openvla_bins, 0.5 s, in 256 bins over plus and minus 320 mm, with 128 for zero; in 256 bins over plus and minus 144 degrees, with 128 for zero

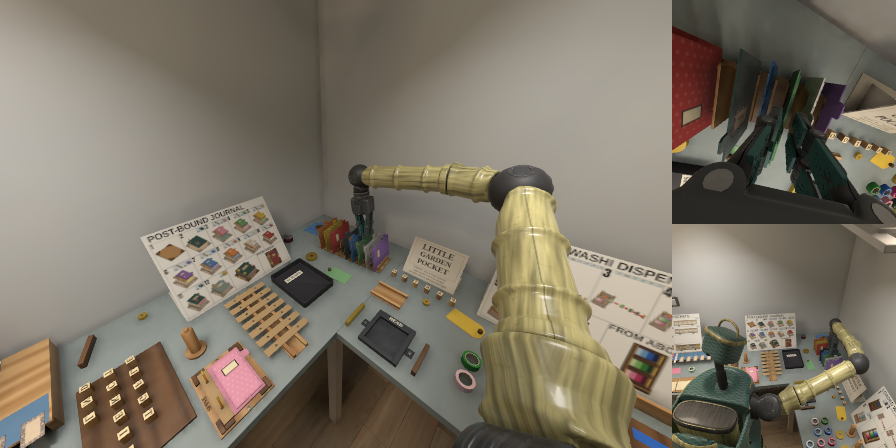R 124 27 941, 15 90 40, 80 13 -58, 17. Base. Head -29 30. Camera 634, 0 -87 -50

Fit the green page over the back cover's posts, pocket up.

129 136 132 128 128 128 38 128 128 128 128 128
